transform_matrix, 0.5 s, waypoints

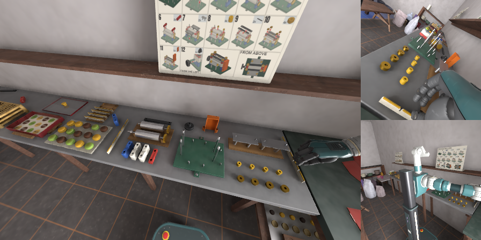R 432 -464 51, -1 24 -97, 4 97 24, 12, tips 15 33 124, 24 61 125, 6 61 125, -10 40 66, -22 39 60. Base. Head 9 46. Camera 132 6 543, 69 11 -72, 15 -99 0
matrix: -0.999 0.037 -0.007 0.432 0.034 0.971 0.236 -0.464 0.015 0.236 -0.972 0.051; gripper: 0.012; thumb: 0.015 0.033 0.124; index: 0.024 0.061 0.125; middle: 0.006 0.061 0.125; ring: -0.010 0.040 0.066; little: -0.022 0.039 0.060
base: 0.000 0.000 0.000
head: 0.149 0.798

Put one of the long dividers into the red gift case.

matrix: -1.000 0.029 -0.011 0.434 0.026 0.973 0.231 -0.467 0.017 0.231 -0.973 0.023; gripper: 0.013; index: 0.023 0.061 0.126; little: -0.021 0.039 0.059
